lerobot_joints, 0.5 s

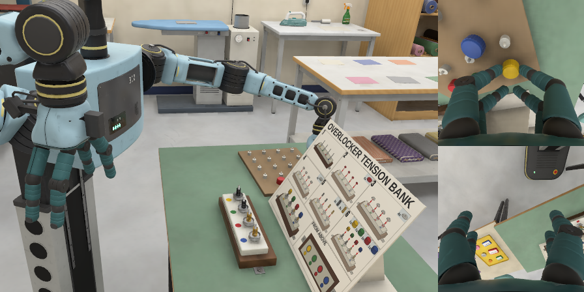R joints 47 128 -19 123 -49 102 106, 260 -397 348, 0 0 -100, 0 100 0, 112, tips 19 -66 131, 19 66 131, -19 66 131, -19 -66 131. L joints 76 42 -84 48 -80 77 8, 594 343 37, 2 -25 -97, 100 9 0, 20, tips 18 18 131, 19 -19 131, -19 -11 128, -19 11 128. Torso joints 730. Base. Camera 578 -807 660, -23 87 -44, 96 28 5
{"right_j1.pos": 47.2, "right_j2.pos": 128.2, "right_j3.pos": -18.6, "right_j4.pos": 123.5, "right_j5.pos": -49.1, "right_j6.pos": 101.9, "right_j7.pos": 105.9, "right_grip.pos": 100, "right_thumb_x.pos": 18.6, "right_thumb_y.pos": -65.8, "right_thumb_z.pos": 131.2, "right_index_x.pos": 18.6, "right_index_y.pos": 65.7, "right_index_z.pos": 131.2, "right_middle_x.pos": -18.6, "right_middle_y.pos": 65.7, "right_middle_z.pos": 131.2, "right_ring_x.pos": -18.6, "right_ring_y.pos": -65.7, "right_ring_z.pos": 131.2, "left_j1.pos": 75.8, "left_j2.pos": 42.1, "left_j3.pos": -84.4, "left_j4.pos": 47.6, "left_j5.pos": -80.2, "left_j6.pos": 77.5, "left_j7.pos": 7.8, "left_grip.pos": 18, "left_thumb_x.pos": 18.4, "left_thumb_y.pos": 18.0, "left_thumb_z.pos": 130.8, "left_index_x.pos": 18.6, "left_index_y.pos": -18.5, "left_index_z.pos": 130.8, "left_middle_x.pos": -18.6, "left_middle_y.pos": -11.1, "left_middle_z.pos": 128.3, "left_ring_x.pos": -18.6, "left_ring_y.pos": 10.9, "left_ring_z.pos": 128.4, "t1.pos": 730.1, "forward.pos": 0.0, "left.pos": 0.0, "turn_left.pos": 0.0}

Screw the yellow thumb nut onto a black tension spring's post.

{"right_j1.pos": 47.3, "right_j2.pos": 128.2, "right_j3.pos": -18.7, "right_j4.pos": 123.5, "right_j5.pos": -49.1, "right_j6.pos": 101.9, "right_j7.pos": 105.9, "right_grip.pos": 100, "right_thumb_x.pos": 18.6, "right_thumb_y.pos": -65.8, "right_thumb_z.pos": 131.2, "right_index_x.pos": 18.6, "right_index_y.pos": 65.7, "right_index_z.pos": 131.2, "right_middle_x.pos": -18.6, "right_middle_y.pos": 65.7, "right_middle_z.pos": 131.2, "right_ring_x.pos": -18.6, "right_ring_y.pos": -65.7, "right_ring_z.pos": 131.2, "left_j1.pos": 76.5, "left_j2.pos": 62.5, "left_j3.pos": -85.3, "left_j4.pos": 88.0, "left_j5.pos": -85.3, "left_j6.pos": 71.8, "left_j7.pos": 44.0, "left_grip.pos": 5, "left_thumb_x.pos": 18.4, "left_thumb_y.pos": 15.0, "left_thumb_z.pos": 129.8, "left_index_x.pos": 18.6, "left_index_y.pos": -12.6, "left_index_z.pos": 128.8, "left_middle_x.pos": -18.6, "left_middle_y.pos": -14.1, "left_middle_z.pos": 129.3, "left_ring_x.pos": -18.6, "left_ring_y.pos": 13.9, "left_ring_z.pos": 129.4, "t1.pos": 730.1, "forward.pos": -0.1, "left.pos": 0.0, "turn_left.pos": 0.0}
